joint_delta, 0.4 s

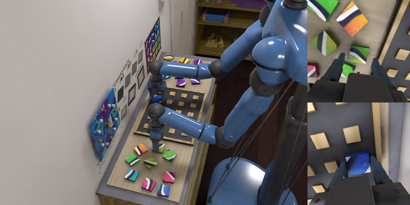R joints -12 29 68 1 -98 -78, 597 -101 36, 0 1 -100, 100 0 0, 56. L joints 0 11 100 0 -111 2, 496 216 58, 0 0 -100, 4 -100 0, 67. Torso joints 737. Base. Camera 162 1114 1299, 25 -66 -71, -95 -30 -6

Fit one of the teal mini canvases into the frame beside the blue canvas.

R508499538500464507511 B500500500
